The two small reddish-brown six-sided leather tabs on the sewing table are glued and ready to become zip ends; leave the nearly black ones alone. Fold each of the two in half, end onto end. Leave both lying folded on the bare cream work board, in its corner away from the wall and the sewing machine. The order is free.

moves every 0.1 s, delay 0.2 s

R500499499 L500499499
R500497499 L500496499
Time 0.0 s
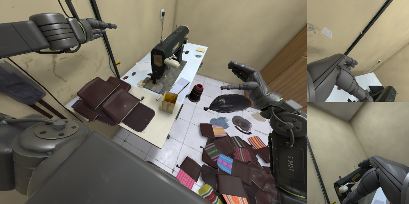C552 R565556325415513551541457580081t513490603i518589604m503590605r489590602l476588586e598607225 L455532370573520566569486429081t513510603i518411604m503411605r489410602l476412586e384525275

R500490499e500491500 L500489498e500491501
R500481498e500481500 L500480498e500482500
R500473498e500474501 L500473498e500475500
R500470498e501473502 L500470498e500473501
R501472499e501474501 L500472499e500474501
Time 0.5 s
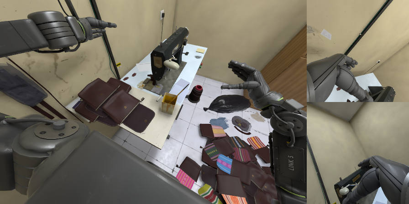C552 R567556318415513551542457580081t513490603i518589604m503590605r489590602l476588586e599608219 L457532364573520565568486428081t513510603i518411604m503411605r489410602l476412586e385526270

R501478499e499476498 L500478499e500476501
Le500485501
hold
hold
R500499499
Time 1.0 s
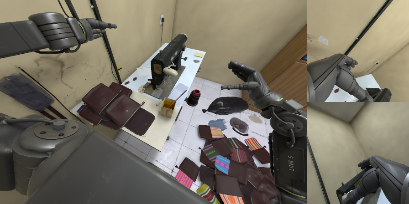C552 R567557323415513552542457580081t513490603i518589604m503590605r489590602l476588586e599608224 L458533370573520565568486428081t513510603i518411604m503411605r489410602l476412586e386526276

hold
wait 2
Li499500500m500506500r500501500
Li498500500m500528495r500517501l501507503
Li496500500m501547477r501544490l503531505
Li496500500m502544463r502554465l506551489
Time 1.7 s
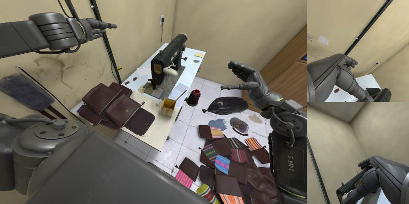C552 R567557324415513552542457580081t513490603i518589604m503590605r489590602l476588586e599608224 L458533370573520565568486428081t513510603i517411604m503414605r489411602l476412586e386526276

Lm502525466r502538456l505546465
Lr501514465l504524460
Lm500502493r501501484l501504474
Lm500500495
L501499499r500500498
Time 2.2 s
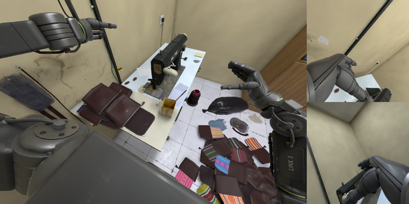C552 R567557324415513552542457580081t513490603i518589604m503590605r489590602l476588586e599608224 L458533370573520565568486428060t513511603i513412604m505463566r491467559l482468555e386526276

L505501500498502497500l500500499
L515506503494507490500
L529512507488513480500
L545516511481520467500e503521535
L558514513476525453500e507530545
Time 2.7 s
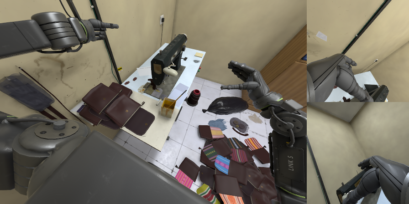C552 R567557324415513552542457580081t513490603i518589604m503590605r489590602l476588586e599608224 L461535371578518561563478426060t513511603i513412604m505463562r492467556l482467550e386527278

L563506515471528438500e511540551
L558496521467526425500e518552555
L542488534465521414500
L516490551463512406500
L487508568461500403500e538576542
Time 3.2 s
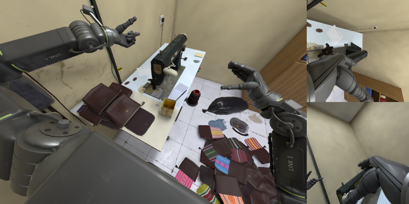C552 R567557324415513552542457580081t513490603i518589604m503590605r489590602l476588586e599608224 L486536377587461531488424436060t513511603i513412604m505463562r492467556l482467550e389542297

L462540580459488405500e543579532
L445580580456476412500
L442613566455469424500
L449633543456466438500
L462631520461468452500e539551498
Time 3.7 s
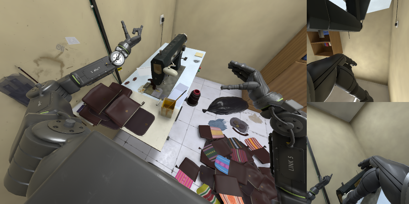C552 R567557323415513552542457580081t513490603i518589604m503590605r489590602l476588586e599608223 L473549410485432572409480463060t513511603i513412604m505463562r492467556l482467550e405573314

L475612502468473465500e532538496
L486579494477481478500
L493544493486489489500
L497518496
L499504498498498498500
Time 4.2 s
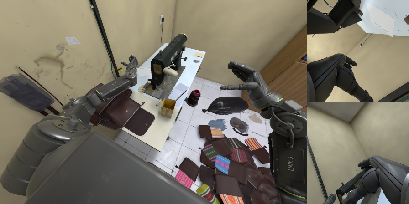C552 R567557323415513552542457580081t513490603i518589604m503590605r489590602l476588586e599608223 L458599417432497573427505432060t513511603i513412604m505463562r492467556l482467550e420594313

hold
hold
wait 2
L501498498
hold
L500498497
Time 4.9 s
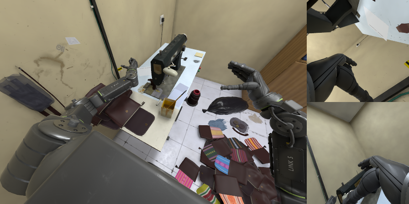C552 R567557323415513552542457580081t513490603i518589604m503590605r489590602l476588586e599608223 L457602416430501571429504430060t513511603i513412604m505463562r492467556l482467550e422596313

hold
hold
hold
L499503498497500497500t500499500i500501500
L498507497494499493500t500494501i500507500
L496511496490498488500t500491499i500512493
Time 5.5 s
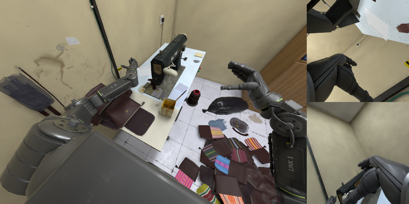C552 R567557323415513552542457580081t513490603i518589604m503590605r489590602l476588586e599608223 L457601416430501571429504430060t513511603i513412604m505463562r492467556l482467550e421596313

L495514496487498485500t500488494i500511490
L494517495485498483500t500487488i500510487
L494518495485498482500t500489488i500503494
L494518495485498482500t500495493i500504496
L494518495484499483500t500496496
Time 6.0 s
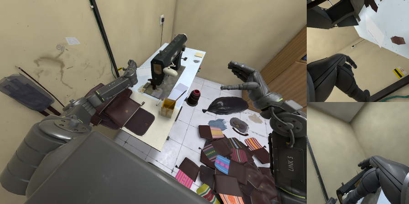C552 R567557323415513552542457580081t513490603i518589604m503590605r489590602l476588586e599608223 L456607415430524568431505427038t513496599i513428596m505463562r492467556l482467550e420595313

L493520495484500483500t500496500i500505498r500499499l500500499
L493520495484501483500t499500500i500501499l501500500
L492521495483501484500t500500499
L491522495483501484500
L490522495483501484500
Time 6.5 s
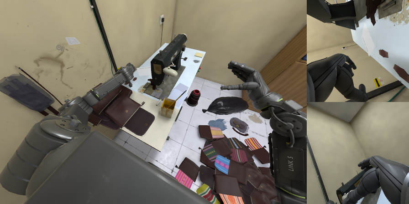C552 R567557323415513552542457580081t513490603i518589604m503590605r489590602l476588586e599608223 L453618413440556557434505425028t513489591i513433591m505463562r492466555l482467550e417593312

L489523495483501484500
L490522495484502485500
L490520496485502486500
L492516496487501488500
L494512497490501491500
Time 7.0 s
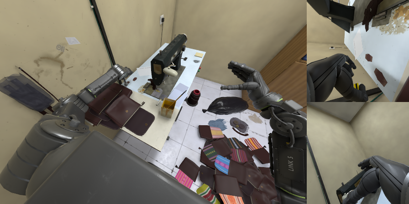C552 R567557323415513552542457580081t513490603i518589604m503590605r489590602l476588586e599608223 L449629411457581540433501426029t513489590i513432591m505463562r492466555l483467550e414590312

L497507498494500494500
hold
hold
hold
L500509499
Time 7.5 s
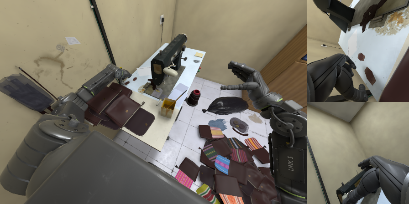C552 R567557323415513552542457580081t513490603i518589604m503590605r489590602l476588586e599608223 L447635410469591528432500426029t513489590i513432591m505463562r492466555l483467550e414589313

L500518500
L501521500
L501517500
L501512499
L500508498
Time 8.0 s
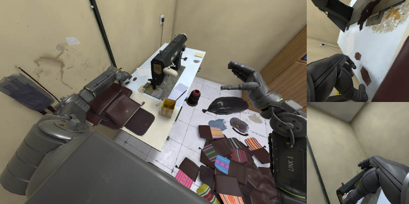C552 R567557323415513552542457580081t513490603i518589604m503590605r489590602l476588586e599608223 L447640410469591528433500426029t513489590i513432591m505463562r492466555l483467550e416591313

L500504498
L500501499
hold
hold
Lt500498500i500503500
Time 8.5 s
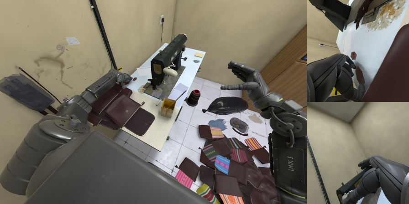C552 R567557323415513552542457580081t513490603i518589604m503590605r489590602l476588586e599608223 L447643410469591528433500426029t513489590i513432591m505463562r492466555l483467550e417592313

Lt501492500i501508501
Li501505501
R500499499 Lt500497500i500503500m500500499l500500499
Lt500497499i500505499m500500497r500500497l500500498
Lt500496499i501506498
Lm500500497l500500498
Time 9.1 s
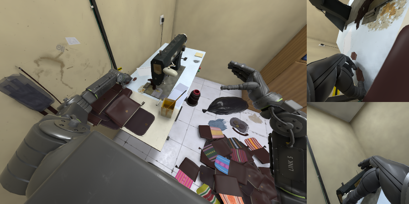C552 R567557323415513552542457580081t513490603i518589604m503590605r489590602l476588586e599608223 L447643410469591529433500426020t513483590i513436591m505463562r492466555l482467550e417592313

Lt501495499i501505499m500500497r500500498l501500498
L499499499t501496499i500504500r500500498
L500498499t501496499i500504500m500500497r500500498l500500498
L500496499t501498500r500500498l500500498
L500496499i500501501m500500498r500500498
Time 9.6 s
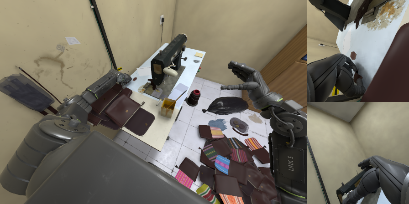C552 R567557323415513552542457580081t513490603i518589604m503590605r489590602l476588586e599608223 L447643410469591528432500426010t514476589i515444589m505463557r492466551l483467547e417592313

L500495499r500499498l500499499
L500496499t500500501i500500501r500499499
L500496499i500501501m500500501r500499500l500499500
Lt500499500r500500501l500500501
Lt500499500m500500502
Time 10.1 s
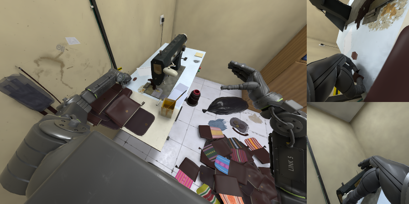C552 R567557323415513552542457580081t513490603i518589604m503590605r489590602l476588586e599608223 L447642410469591528433500426008t514475589i515445590m505463555r492465549l482466545e417592313

L501498499m500500502r500500502l500501501
Lm500500502l500501502
Lm500500502r500500502
L500499498m500500502r500500502
Lm500500502l501500501
Ll501500501
Lt500502501i500499500m500500502r500500501
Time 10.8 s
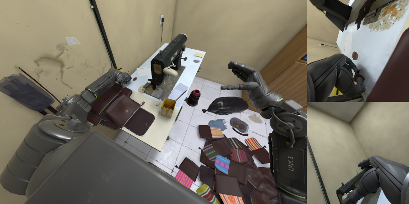C552 R567557323415513552542457580081t513490603i518589604m503590605r489590602l476588586e599608223 L447642410469591528433500426007t515474590i515446591m505463558r492466552l482467547e417591313

Lt500505501i500496500r500500502l500500501
Lt499506501i499495500m500500502r500501502l500500502
Lr500500502
Lm500500501r500501501
L500499499m500500501
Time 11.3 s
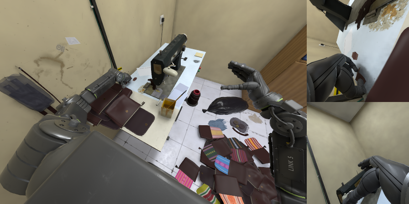C552 R567557323415513552542457580081t513490603i518589604m503590605r489590602l476588586e599608223 L447642410469591528433500426013t514479591i514442591m505463561r492466555l482467549e417591313

Lt500501500
L499499500
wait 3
L499500500t500497500i500502500
Lt501495500i501505500
L499499500
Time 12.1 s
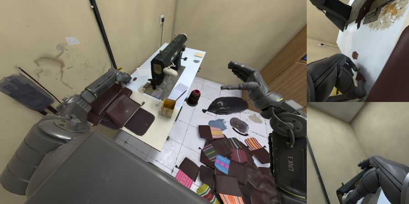C552 R567557323415513552542457580081t513490603i518589604m503590605r489590602l476588586e599608223 L447642410469591528432500426016t514480591i514441591m505463562r492467555l482467550e417591313

Li501505500
Lt500498500i500505500
L500498499i500505500
L500497499t500498500i500505500
L500496499t500497500
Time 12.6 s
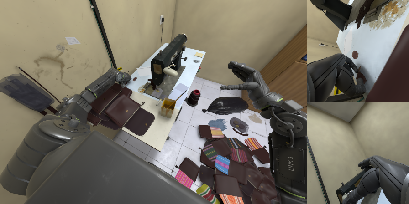C552 R567557323415513552542457580081t513490603i518589604m503590605r489590602l476588586e599608223 L447642410469591528433500426007t515475591i515447591m505463562r492467555l482467550e417591313

L500496499t500497500
Lt500497500
L500497499
L500497499t500499499i500503499m500500499r500499499l500500499
L500496499t500499500i500501500m501500500r499500500l500500501
